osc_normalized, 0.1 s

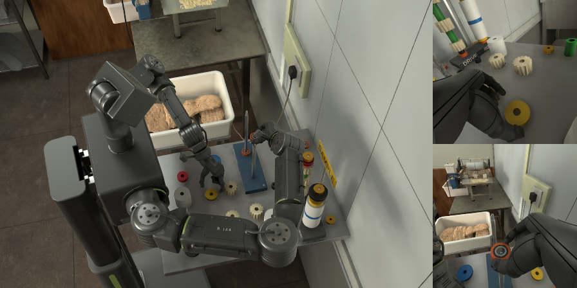R 449 42 271, -49 40 -77, 64 77 0, 14, tips 13 22 104, 12 59 105, 5 38 53, -9 35 47, -18 35 43. L 295 49 38, -26 -32 -91, -77 64 -1, 38, tips 12 -5 105, 13 -73 105, 5 -37 62, -8 -34 55, -18 -33 50. Base. Camera 91 -784 1476, 16 57 -81, 95 -32 -4

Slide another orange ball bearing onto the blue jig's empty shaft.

[0.000, 0.000, 0.000, 0.000, 0.000, 0.000, 0.99, 0.000, 0.000, 0.000, 0.000, 0.000, 0.000, 0.000, 0.000, 0.000, 0.000, 0.000, 0.000, 0.000, 0.000, 0.000, 0.000, -0.001, -0.002, 0.000, 0.000, 0.000, 0.06, 0.000, 0.000, 0.000, 0.000, 0.000, 0.000, 0.000, 0.000, 0.000, 0.000, 0.000, 0.000, 0.000, 0.000, 0.000, 0.000, 0.000, 0.000]
